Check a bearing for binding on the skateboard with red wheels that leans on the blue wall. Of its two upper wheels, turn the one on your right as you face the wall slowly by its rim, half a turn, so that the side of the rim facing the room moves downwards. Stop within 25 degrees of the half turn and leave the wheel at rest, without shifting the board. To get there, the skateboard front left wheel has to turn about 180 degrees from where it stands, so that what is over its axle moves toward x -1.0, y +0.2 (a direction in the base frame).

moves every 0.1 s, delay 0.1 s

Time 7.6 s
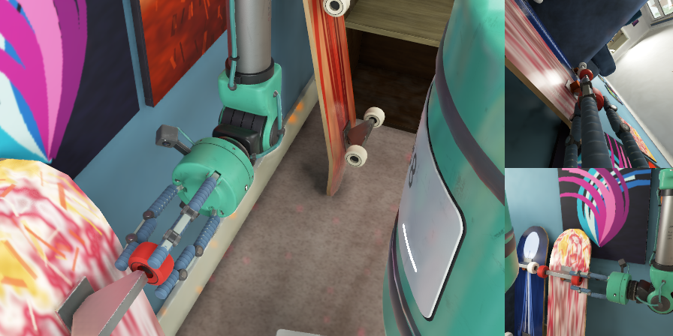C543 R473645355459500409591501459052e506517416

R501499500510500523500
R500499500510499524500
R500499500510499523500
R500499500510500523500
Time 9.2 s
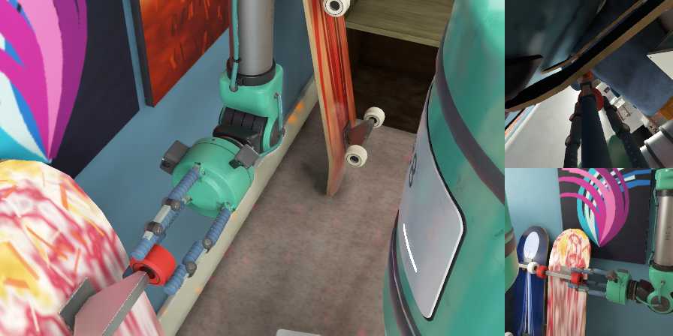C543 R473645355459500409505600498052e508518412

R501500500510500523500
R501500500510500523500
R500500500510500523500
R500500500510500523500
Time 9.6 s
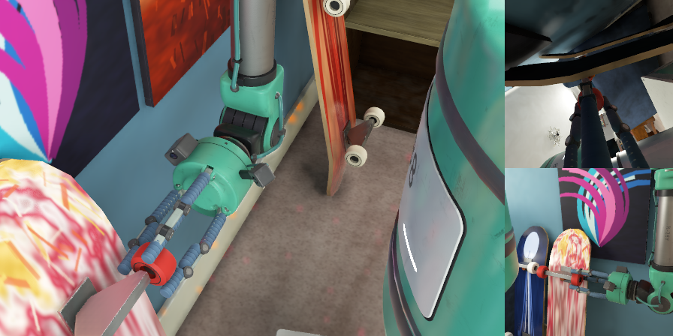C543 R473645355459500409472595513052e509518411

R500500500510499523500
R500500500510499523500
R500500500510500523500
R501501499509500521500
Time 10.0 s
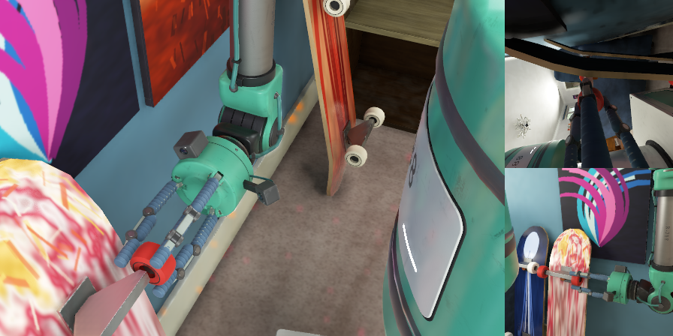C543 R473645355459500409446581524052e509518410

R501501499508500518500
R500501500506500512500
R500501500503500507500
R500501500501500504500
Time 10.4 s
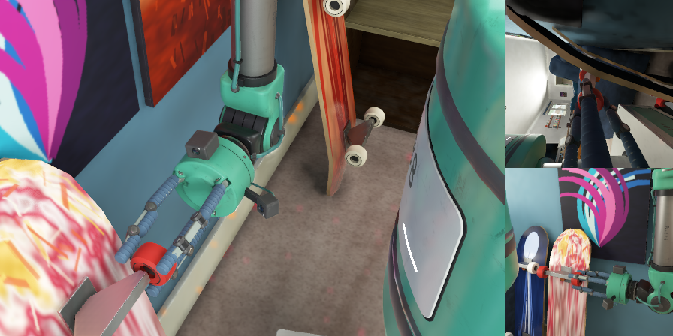C543 R473645355459500409429563532052e510518409

R501501499
R501501499500499500500
hold
R500501499500499499514
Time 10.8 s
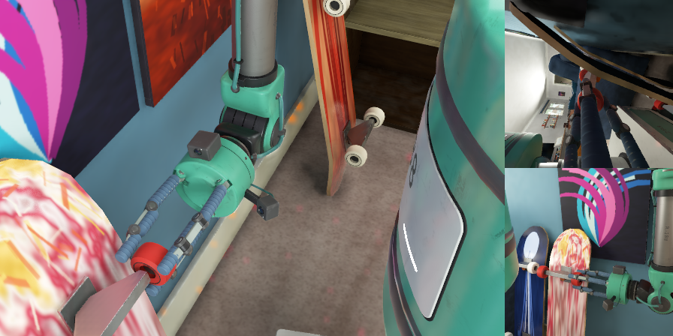C543 R473645355459500409428561532052e510518409

hold
hold
hold
hold
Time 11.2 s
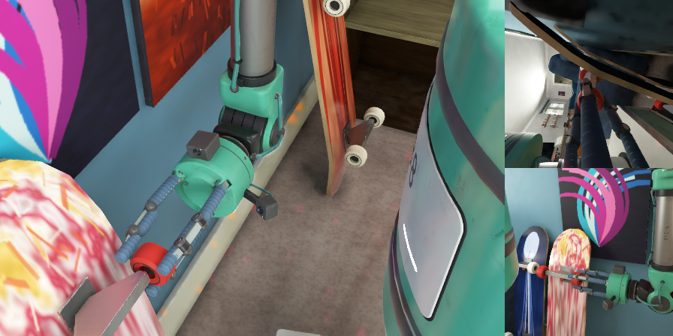C543 R473645354460500409428561532061e510518409

hold
R500500501
R501500503
R503500506
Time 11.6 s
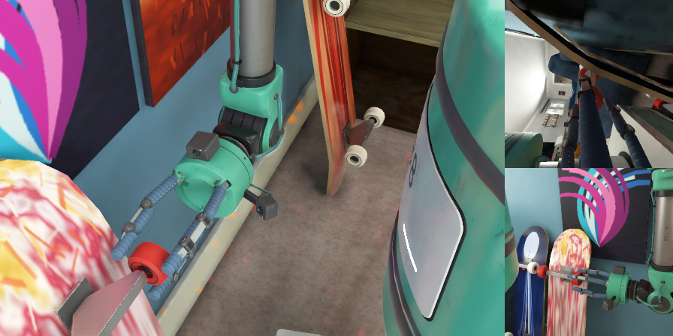C543 R473645355460500408428562532066e510518409

R505499511
R508499517
R511500524
R513500529500500500540
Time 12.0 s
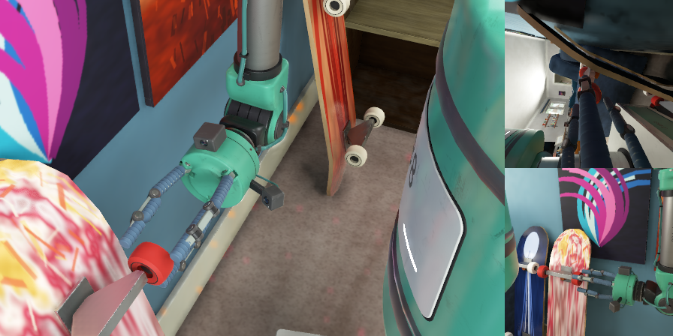C543 R475645360460500408428562532066e512518411

R513500532500500500540
R513499530500500500540
R511500525500500500540
R508500518500500500540
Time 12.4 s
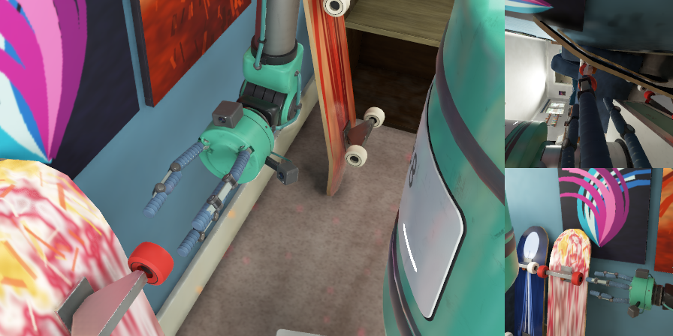C543 R481645373459500409428562532070e520520415

R504500508500500500540
R501499503500500500524
hold
hold
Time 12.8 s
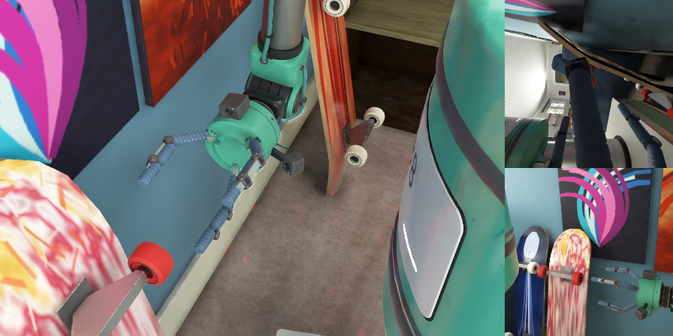C543 R482645376459500409428562532128e522520417

R500500500
hold
hold
hold
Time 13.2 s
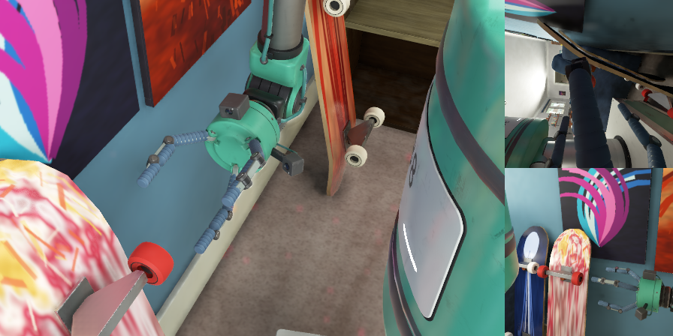C543 R482645376459500409428562532128e522521417

hold
hold
hold
hold
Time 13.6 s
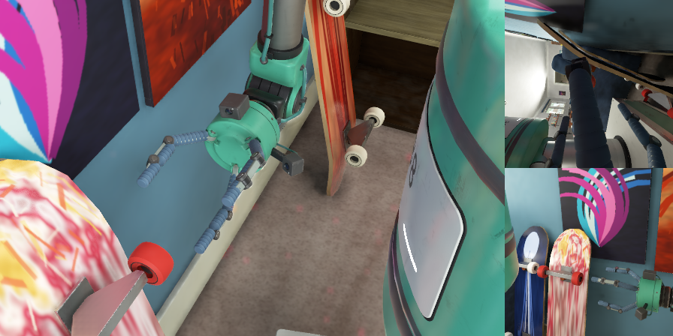C543 R482645376459500409428562532128e522521417

hold
hold
hold
hold
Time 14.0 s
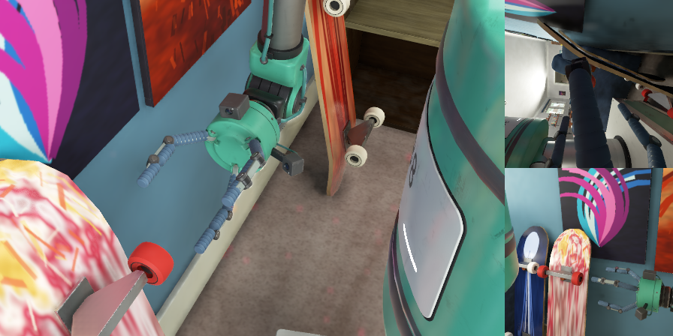C543 R482645376459500409428562532128e522521417

hold
hold
hold
hold
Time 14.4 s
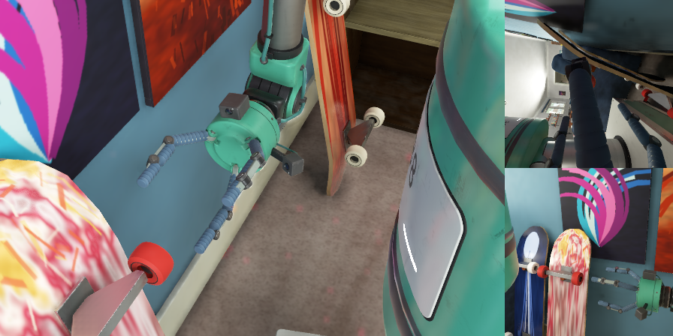C543 R482645376459500409428562532128e522521417

done
